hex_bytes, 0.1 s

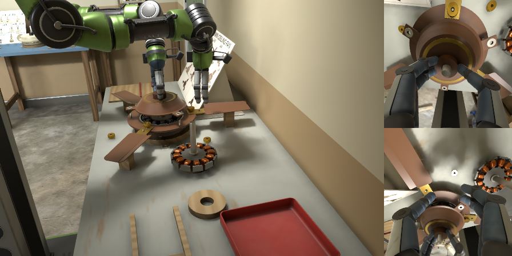R 20 373 965, -1 100 0, -14 0 -99, 48, tips 0 -33 146, 12 32 146, -12 32 147. L -119 382 1019, -1 100 4, 16 4 -99, 33, tips 0 25 144, 12 -25 147, -12 -26 147. Base. Camera 526, -2 45 89, 100 4 0

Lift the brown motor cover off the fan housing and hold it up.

8008008008008008009DA80080080080080080080080080080F7B96F47FF8017E3DBA800800800800800800800800800800800800
